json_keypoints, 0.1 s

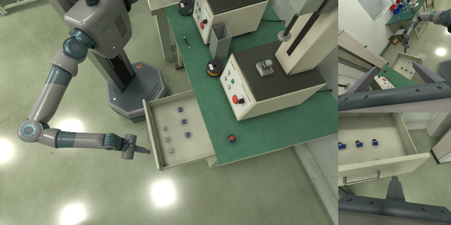R 566 -462 647, 50 23 -84, 43 -91 0, 0. L 493 129 1243, 25 -79 -57, -91 1 -41, 128. Camera 879 -504 1721, -28 27 -92, 85 51 -11
{"right": {"points": [506.6, -489.8, 747.3, 562.1, -453.0, 646.9, 570.6, -471.1, 647.0]}, "left": {"points": [463.1, 223.2, 1310.6, 425.4, 129.3, 1212.3, 560.4, 128.4, 1272.9]}}

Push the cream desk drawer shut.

{"right": {"points": [508.9, -487.1, 747.6, 564.4, -450.3, 647.3, 573.0, -468.4, 647.4]}, "left": {"points": [463.1, 223.0, 1310.4, 425.6, 129.1, 1212.2, 560.5, 128.2, 1272.9]}}
